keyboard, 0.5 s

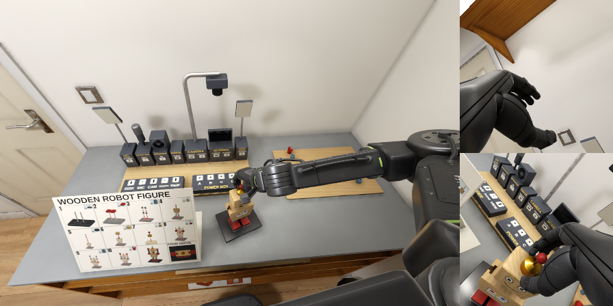R 37 518 305, -11 99 -5, -44 0 90, 30, tips 13 18 104, 20 61 106, 6 61 105, -8 34 55, -18 34 49. L -441 170 242, 1 59 80, 26 77 -58, 50, tips 13 -8 104, 17 -71 106, 3 -70 105, -11 -71 102, -23 -72 92. Base. Head -12 48. Camera 1600, 0 74 67, 100 0 0

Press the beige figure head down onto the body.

R> d1 f7 little 1 -1 1
